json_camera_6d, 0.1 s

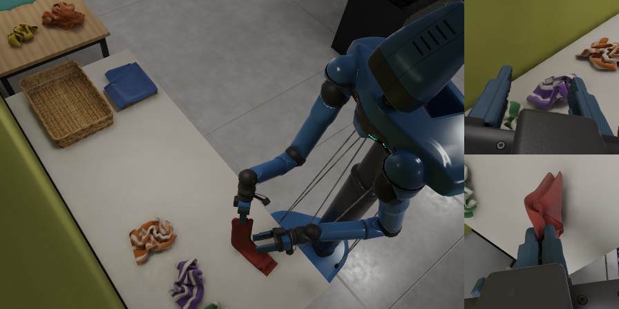R 45 277 1650, -8 82 56, 13 -55 82, 8. L 100 353 1537, -98 17 -7, -14 -42 90, 64. Base. Camera 2554, 8 -55 -83
{"right": {"position": [0.045, 0.277, 1.650], "rotation": [-0.989, -0.136, 0.061, 0.127, -0.553, 0.824], "gripper": 0.008}, "left": {"position": [0.100, 0.353, 1.537], "rotation": [-0.125, -0.889, -0.440, -0.137, -0.424, 0.895], "gripper": 0.064}, "base": [0.000, 0.000, 0.000]}

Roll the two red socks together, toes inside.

{"right": {"position": [0.031, 0.272, 1.620], "rotation": [-0.993, -0.112, 0.030, 0.083, -0.509, 0.857], "gripper": 0.008}, "left": {"position": [0.097, 0.334, 1.550], "rotation": [-0.095, -0.897, -0.432, -0.085, -0.425, 0.901], "gripper": 0.064}, "base": [0.000, 0.000, 0.000]}
